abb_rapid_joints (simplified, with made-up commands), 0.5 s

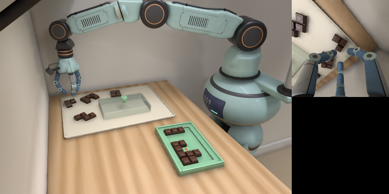R joints 17 68 35 4 73 58, 668 -199 58, 1 4 -100, 23 -97 -4, 35, tips 0 -19 147, 25 14 146, -25 14 147. Torso joints 310. Base. Camera 670 684 484, -32 -82 -48, -94 35 2
MoveAbsJ [17.2,67.6,34.6,4.1,73.2,58.3], v10, fine, tool0;
g_MoveTo 34.9;
Set_thumb [0.0,-19.2,146.9];
Set_index [24.9,14.1,146.3];
Set_middle [-24.6,14.3,146.7];
Set_torso [310.0];
Set_base [0.0,0.0,0.0];

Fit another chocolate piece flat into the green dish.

MoveAbsJ [17.4,69.4,32.1,4.3,73.8,57.9], v20, fine, tool0;
Set_thumb [0.0,-21.7,146.4];
Set_index [22.9,13.1,146.8];
Set_middle [-23.0,13.3,147.2];
Set_base [-0.2,0.0,0.0];
